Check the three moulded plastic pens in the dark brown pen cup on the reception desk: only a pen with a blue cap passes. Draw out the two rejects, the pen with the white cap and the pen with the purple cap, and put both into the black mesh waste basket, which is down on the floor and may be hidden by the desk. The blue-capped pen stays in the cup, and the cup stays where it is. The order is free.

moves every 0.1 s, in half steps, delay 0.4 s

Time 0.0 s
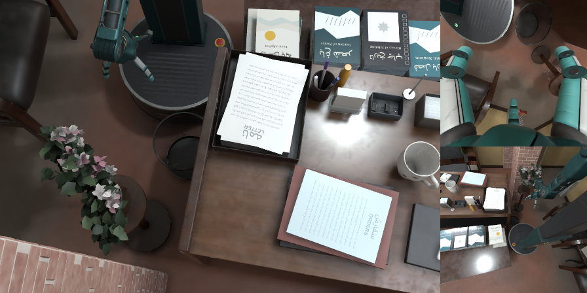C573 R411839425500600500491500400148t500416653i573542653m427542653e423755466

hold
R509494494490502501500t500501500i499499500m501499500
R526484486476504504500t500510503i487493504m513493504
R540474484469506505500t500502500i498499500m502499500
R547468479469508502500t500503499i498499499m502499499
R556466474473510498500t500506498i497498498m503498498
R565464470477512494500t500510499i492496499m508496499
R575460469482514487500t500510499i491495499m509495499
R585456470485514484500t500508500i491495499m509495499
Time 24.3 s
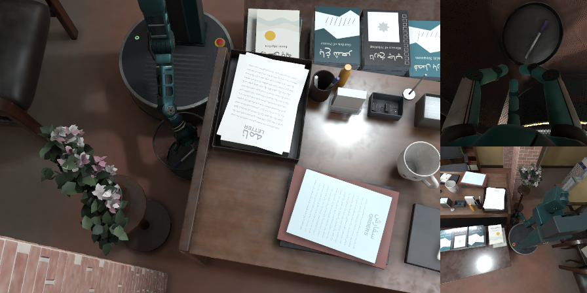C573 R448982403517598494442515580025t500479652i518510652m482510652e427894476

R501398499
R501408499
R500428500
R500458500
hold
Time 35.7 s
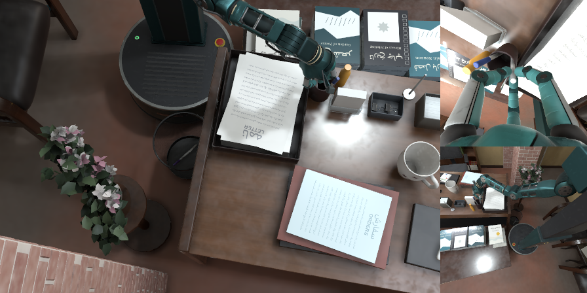C573 R557822401512599503403512519006t500487652i509505652m491505652e481770443

R501436499
R500428500
R500414500
R500410500
R500418500
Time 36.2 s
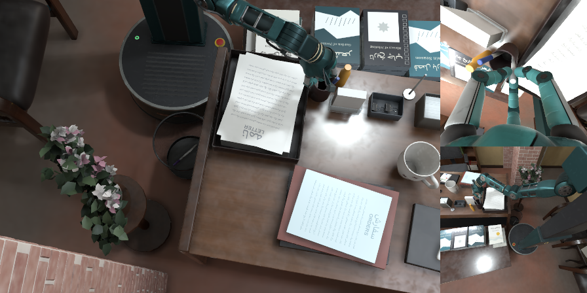C573 R557818401513599503403512519005t500488652i509505652m491505652e481770443

R500432500
R500460500
hold
hold
R500500500i491494495
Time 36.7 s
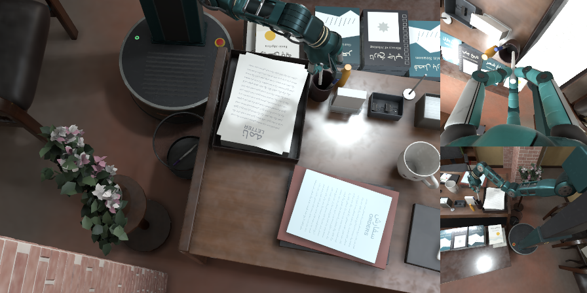C573 R557797400513599503403512519005t500488652i509505652m491505652e484764441

R497494500
R483472500500502500500
R463450499499504499500
R432448499497508497500
R404462499496512496500
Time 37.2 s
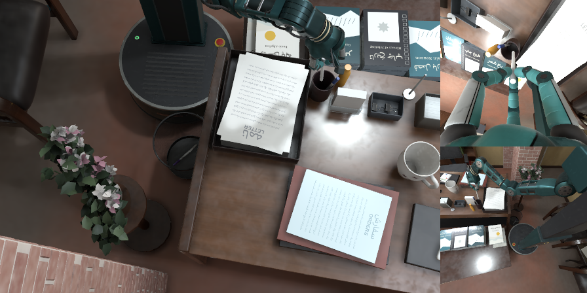C573 R557792400512599503403511519005t500488652i509505652m491505652e485762440

R387478498494514494500
R381490498494516494500
R380498500494516494500
R381500501493518496500
R380502500490520496500
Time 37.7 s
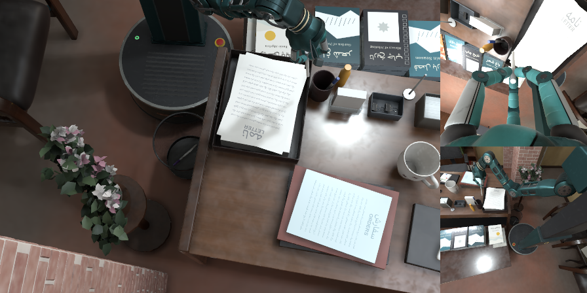C573 R541781400516599499405515526005t500488652i509505652m491505652e479768439

R381502498490520496500
R380504500493522498500
R381504498494524500500
R383510500496526501500
R384516498496526501500
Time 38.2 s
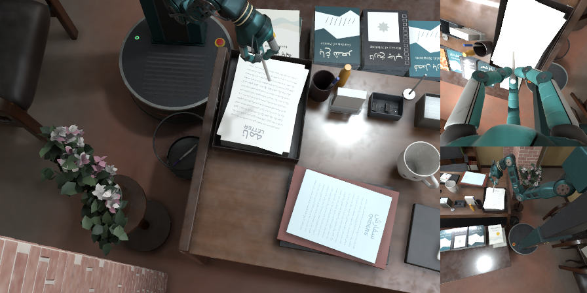C573 R511781400521597488411524539005t500488652i509505652m491505652e463783442

R384526498497528503500
R387536498497530503500
R394548500500530506500
R401560499503528506500
R414576497504526507500i492494495m510493494
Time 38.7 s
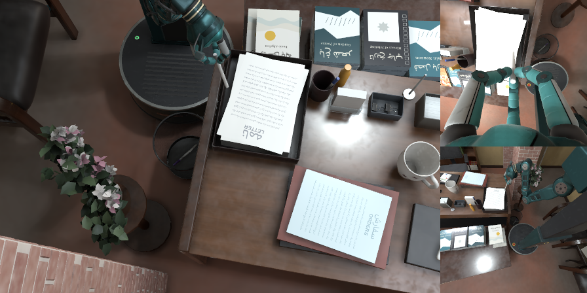C573 R481783399519596479422528556005t500488652i509505652m491505652e446791446

R425588497506524506500i492494495m510493494
R439598501506520506500t500508496i492494495m510493494
R452604499506516506500i492494495m510493494
R466610500504510504500i492494495m510493493
R477610500503508503500i492494495m510493493
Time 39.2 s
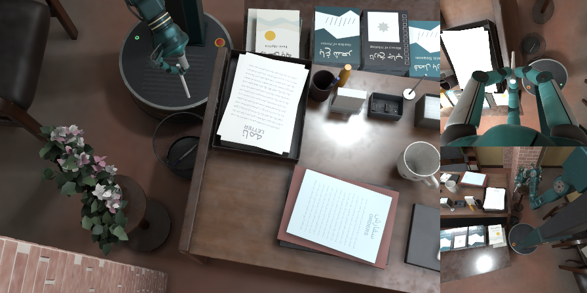C573 R455798399510597477437524574005t500488652i509505652m491505652e432800460

R486600500i492494495m510493494
R493582501i492494495m510493494
R499548501i492494495m510493494
R500518500i492494495m510493494
Ri492494495m510493494
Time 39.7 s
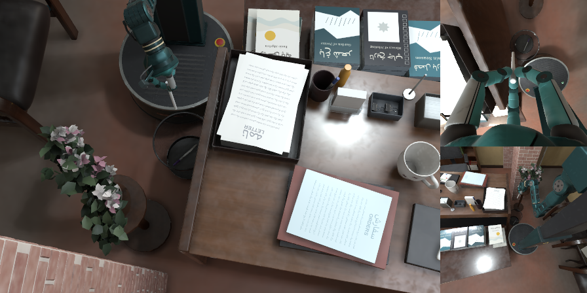C573 R445826399504598481445518582005t500488652i509505652m491505652e428803481

Ri492494495m510493494
Ri492494495m510493494
Ri492493495m510493494
R500502500i492493495m510493494
R500506500i492493495m510493494
R500514500i492493495m510493494e500514503
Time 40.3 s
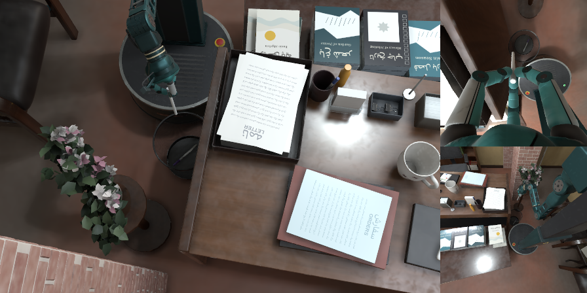C573 R444834399504598480445519582005t500488652i509505652m491505652e427804486

R500522500i492493495m510493494e499524501
R501528501i492493495m510493494e500532500
R500532500i492493495m510493494e500536500
R500540500i492493495m510493494e500542503
R500548500i492493495m510493494e500544503
R500554500i492493495m510493494e500544506
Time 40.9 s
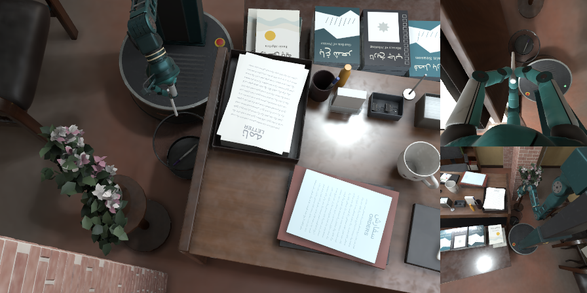C573 R444838399504598480445519582005t500488652i509505652m491505652e427806487

R500552500i492493495m510493494e499542504
R500544500i492493495m510493494e500542503
R500540500i492493495m510493494e499542501
R500540500i492493495m510493494e499542501
R500542500i492493495m510493494e500542503
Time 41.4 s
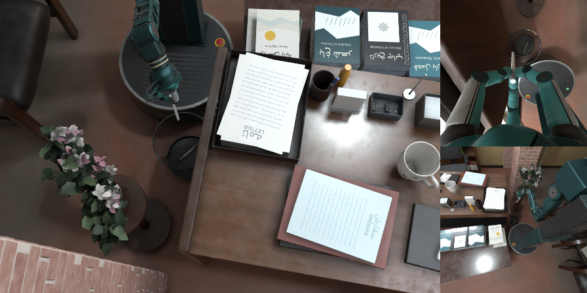C573 R444850399504598480445519582005t500488652i509505652m491505652e427816487

R500540500i492493495m510493494e500542500
R500542500i492493495m510493494e499542501
R500540500i492493495m510493494e500542500
R500540500i492493495m510493494e500542500
R500538500i492493495m509493494e500542500
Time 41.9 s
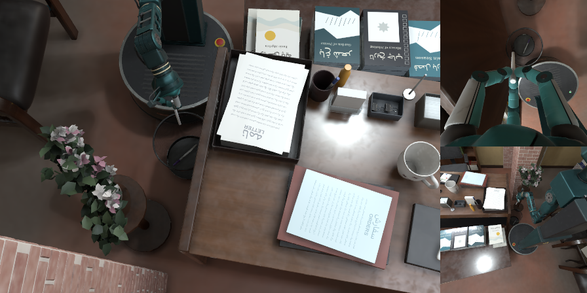C573 R444861399504598480445519582005t500488652i509505652m491505652e427827487

R500542500i492493495m509493494e500542503
R500544500i492493496m509493494e500542503
R500544500i492493496m509493494e500542503
R500540500i492493495m509493494e500542500
R500540500i492493495m509493494e500542500
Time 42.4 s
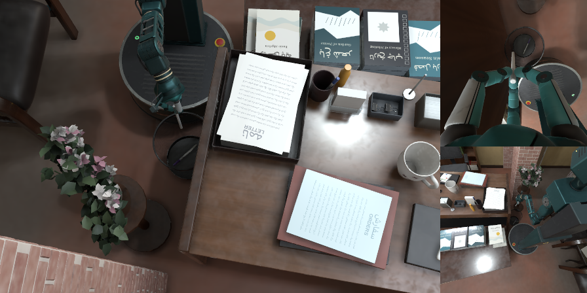C573 R444870399504598480445519582005t500488652i509505652m491505652e427838487

R500540500i492493495m509493494e500542500
R500540500i492493495m509493494e500542500
R500540500i492493495m509493494e500542500
R500540500i492493495m509493494e500542500
R500544500i492493495m509492494e500542503
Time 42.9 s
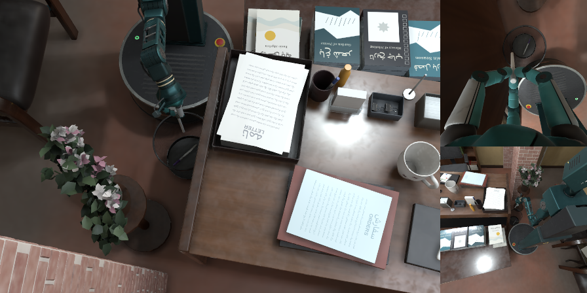C573 R444882399504598480445519582005t500488652i509505652m491505652e427849487

R500544500i492493495m509492494e500542503
R500542500i492493495m509492494e500542500
R500540500i492493495m509492494e500542500
R500540500i492493495m509492494e500542500
R500540500i492493495m509492494e500542500
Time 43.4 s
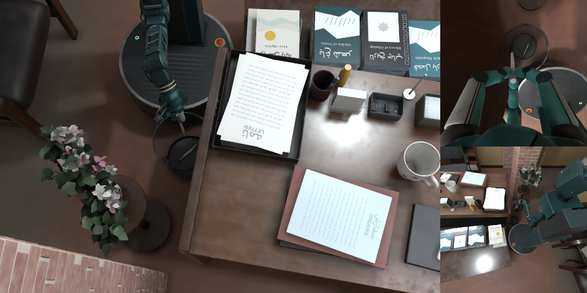C573 R444892399504598480445519582005t500488652i509505652m491505652e427859487

R500542500i492493495m509492494e500542500
R500542500i492493495m509492494e500542500
R500540500i492493495m509492494e500542500
R500540500i492493495m509492494e500542500
R500542500i492493495m509492494e499542501
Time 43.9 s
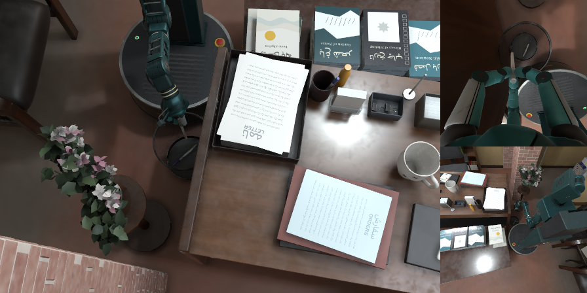C573 R444904399504598480445519582005t500488652i509505652m491505652e427870487

R500542500i492493495m509492495e500542500
R500542500i492493495m509492495e500542500
R500542500i492493495m509492494e500542500
R500540500i492493495m509492494e500542500
R500534500i492493495m509492494e500542497
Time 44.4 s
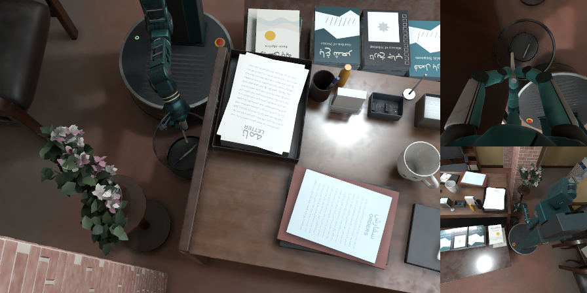C573 R444915399504598480445519582005t500488652i509505652m491505652e427881487

R500526500i492492495m509492494e500540497
R500518500i492492495m509492494e500528497
R500510500i492492495m509492494e500514500
Ri492492495m509492494
Ri492492495m509492494
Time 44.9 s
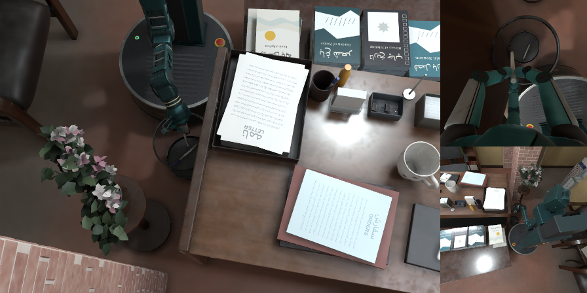C573 R444925399504598480445519582005t500488652i509505652m491505652e427892487

Ri492492495m509492494
Ri492492494m509492494
Ri492492494m509492494
R500510500i492492495m509492494
R500536500i492492495m509492494
R500562500i492492495m509492494
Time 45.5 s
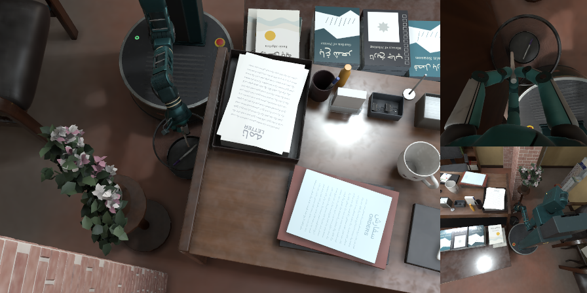C573 R444926399504598480445519582005t500488652i509505652m491505652e427896486

R500582500i492492495m509492494
R500594500i492492495m509492494
R500602500i492492495m509492494
R499602501i492492495m509492494
R499602501i492492494m509492494
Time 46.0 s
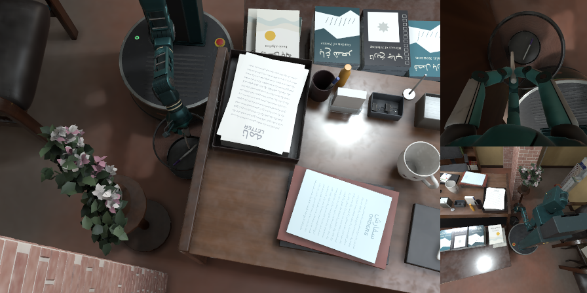C573 R444935399504598480445519582005t500488652i509505652m491505652e427896488

R500602500i492492494m509492494
R500602500i492492495m509492494
R500602500i493492495m509492494
R500602500i493492495m509492494
R500596500i492492495m509492494
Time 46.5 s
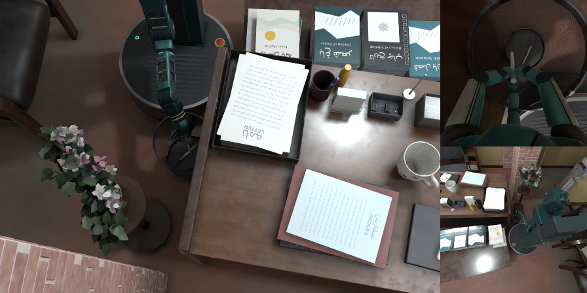C573 R444961399504598481445518582005t500488652i509505652m491505652e427896489

R501584501i492492495m509492494
R500572503i492492495m509492494
R499558501i492492495m509492494
R499546501i492492495m509492494
R500526500i492492495m509492494
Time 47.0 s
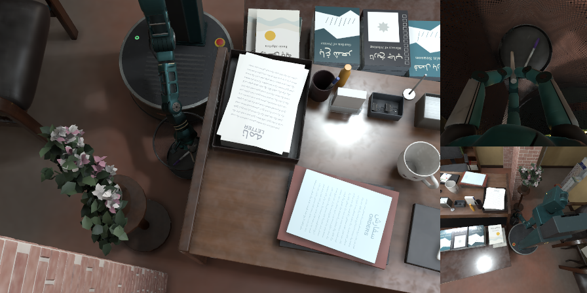C573 R444987398504598480445519582005t500488652i509505652m491505652e428896479

Ri492492495m509492494
Ri492492494m509492494
Ri492492494m509492494
R500500500t500506497i494494496m506494496
Rt500502499i498498499m502498499
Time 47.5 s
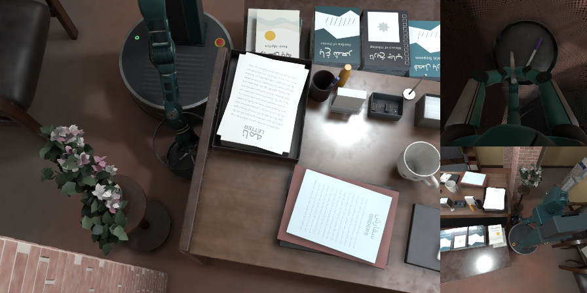C573 R444999399504598480445519582005t500488652i509505652m491505652e429893465

Rt500499500i501500500m499500500
Rt500499500i501501500m499501500
Rt500498500i502501500m499501500
Rt500498500i502501500m498501500
Rt500494500i506503500m494503500
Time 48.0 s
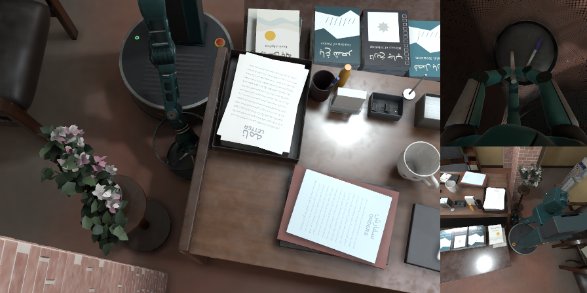C573 R444999399504598480445519582006t500487652i510506652m490506653e429893464

Ri506503500m494504500
hold
hold
R500498500
R500482500
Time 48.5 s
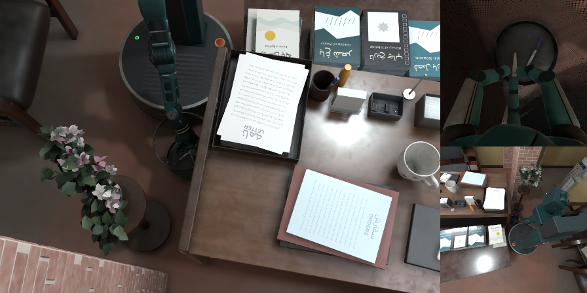C573 R444999399504598480445519582016t500482652i514508652m486508653e429893464

R500466500
R500452500
R500440500
R500428500
R500412500
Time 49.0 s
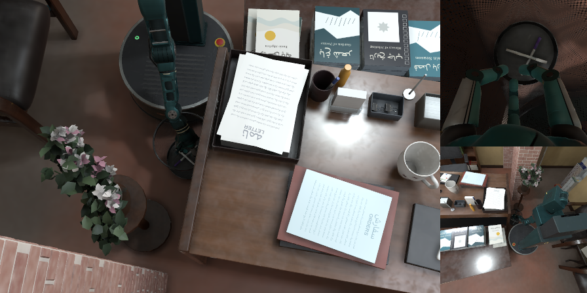C573 R444998399504598480445519581023t500480652i517510652m483510653e429894467

R500400500t500498500i502501500m499501499
R499392501500502500500t500494500i505503500m495503499
R500390500t500498500i502501500m498501500
R501390499t500495500i505503500m495503500
R501392499t500498500i502501500m498501500
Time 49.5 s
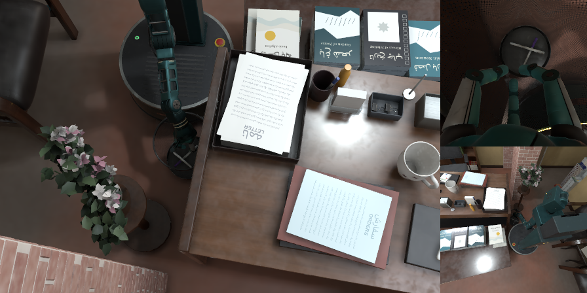C573 R444978399504598480445519581023t500480652i517510652m483510653e427896482

R500392500t500493500i507504500m493504500
R500392500t500489500i510506500m490506500
R501394499t500489500i510506500m490506500
R500396497
R501406499
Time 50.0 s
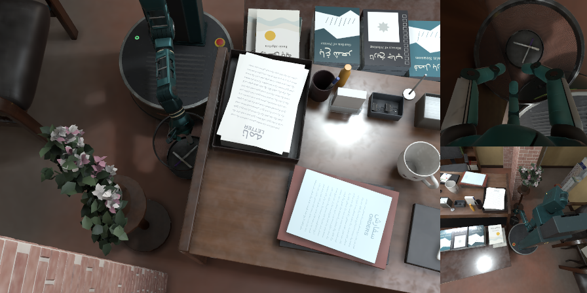C573 R444953399504598479446519582034t500474652i522513652m478513652e427896491

R500418497
R500450500
R500480500
R500498500
hold
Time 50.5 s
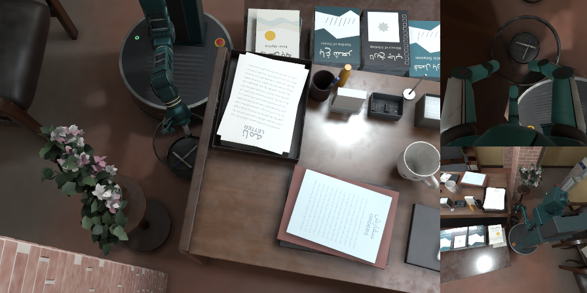C573 R444923399504598479446519582059t500462652i533519653m467519652e427896487

hold
hold
hold
hold
hold
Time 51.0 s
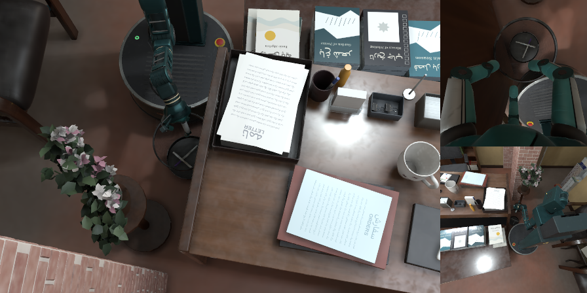C573 R444919399504598480446519582060t500462652i533519653m467519652e427896483

hold
hold
hold
hold
hold
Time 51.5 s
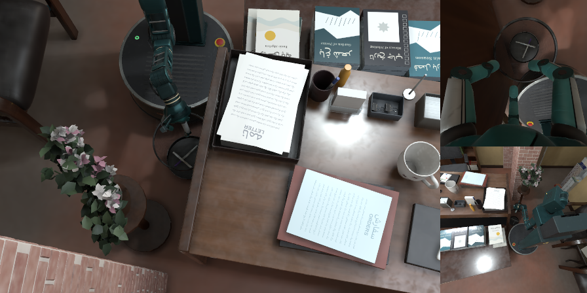C573 R444919399504598480446519582060t500462652i533519653m467519652e427896483

done
